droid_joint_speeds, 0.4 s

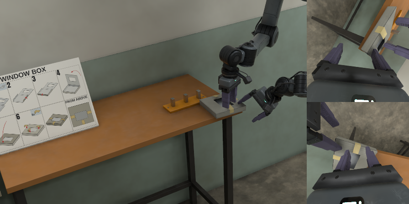R joints 8 7 -32 95 34 -102 66, 434 -135 855, 1 -6 -100, 93 37 -2, 46. L joints 28 23 -88 90 -2 -25 -51, 352 -112 798, 35 -67 -66, 31 -58 75, 87. Torso joints 523. Base. Camera 1454 1162 1709, -41 -79 -45, -86 50 -9

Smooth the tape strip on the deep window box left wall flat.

[-0.03, 0.01, 0.02, 0.03, -0.60, 0.10, -0.92, 0.51, 0.00, 0.00, 0.00, 0.00, 0.00, 0.00, 0.00, 0.09, 0.000, 0.000, 0.000, 0.000]
